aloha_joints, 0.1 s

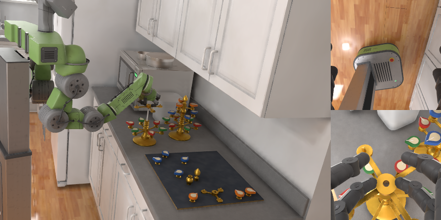R joints 0 -26 95 58 66 -105 88, 579 -60 236, 55 54 -64, 71 -70 2, 38, tips 18 -27 146, 18 27 147, -18 19 145, -18 -19 145. L joints 76 -39 91 60 122 145 -146, 163 533 35, 0 0 -100, 98 -21 0, 126, tips 18 74 147, 18 -74 147, -18 -74 147, -18 74 147. Torso joints 749. Base. Camera -496 -1610 893, 57 74 -35, 81 -57 13
[1.330, -0.689, 1.589, 1.043, 2.135, 2.530, -2.545, 1.00, 0.018, 0.074, 0.147, 0.018, -0.074, 0.147, -0.018, -0.074, 0.147, -0.018, 0.074, 0.147, -0.003, -0.456, 1.665, 1.016, 1.153, -1.838, 1.532, 0.30, 0.018, -0.027, 0.146, 0.018, 0.027, 0.147, -0.018, 0.019, 0.145, -0.018, -0.019, 0.145, 0.749, 0.000, 0.000, 0.000]

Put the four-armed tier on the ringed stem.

[1.330, -0.689, 1.589, 1.044, 2.135, 2.530, -2.545, 1.00, 0.018, 0.074, 0.147, 0.018, -0.074, 0.147, -0.018, -0.074, 0.147, -0.018, 0.074, 0.147, -0.001, -0.445, 1.633, 1.039, 1.156, -1.844, 1.535, 0.30, 0.018, -0.026, 0.147, 0.018, 0.027, 0.147, -0.018, 0.003, 0.139, -0.018, -0.003, 0.139, 0.749, 0.000, 0.000, 0.000]
